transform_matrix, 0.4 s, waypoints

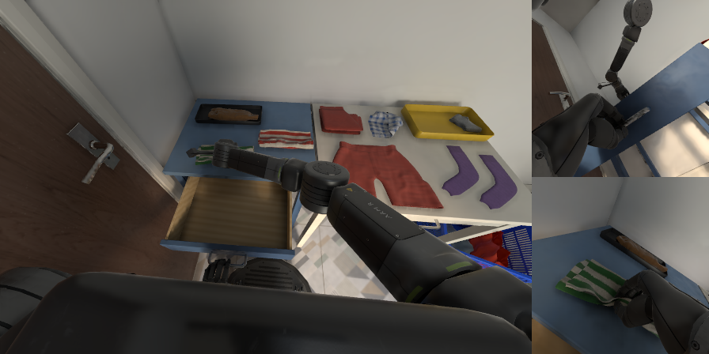R 541 230 786, 12 19 -97, 98 14 15, 0, tips 17 46 120, 21 60 125, 4 59 124, -13 58 122, -28 59 110. L 151 151 690, 89 1 -45, -45 1 -89, 0, tips 15 -41 124, 20 -52 125, 4 -50 125, -13 -52 122, -28 -53 109. Base. Head 5 55. Camera 81 8 1374, 54 5 -84, 9 -100 0
right matrix: -0.161 0.980 0.120 0.541 0.972 0.136 0.190 0.230 0.170 0.148 -0.974 0.786; gripper: 0.000; thumb: 0.017 0.046 0.120; index: 0.021 0.060 0.125; middle: 0.004 0.059 0.124; ring: -0.013 0.058 0.122; little: -0.028 0.059 0.110
left matrix: 0.007 -0.452 0.892 0.151 -1.000 0.007 0.012 0.151 -0.011 -0.892 -0.452 0.690; gripper: 0.000; thumb: 0.015 -0.041 0.124; index: 0.020 -0.052 0.125; middle: 0.004 -0.050 0.125; ring: -0.013 -0.052 0.122; little: -0.028 -0.053 0.109
base: 0.000 0.000 0.000
head: 0.087 0.958

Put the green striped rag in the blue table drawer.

right matrix: -0.159 0.980 0.118 0.544 0.972 0.134 0.190 0.230 0.171 0.145 -0.975 0.784; thumb: 0.019 0.068 0.109; index: 0.020 0.041 0.118; middle: 0.005 0.050 0.121; ring: -0.013 0.055 0.122; little: -0.028 0.057 0.110
left matrix: 0.010 -0.452 0.892 0.146 -1.000 -0.009 0.007 0.152 0.005 -0.892 -0.452 0.691; thumb: 0.018 -0.070 0.109; index: 0.020 -0.037 0.119; middle: 0.004 -0.048 0.124; ring: -0.012 -0.045 0.118; little: -0.027 -0.048 0.107
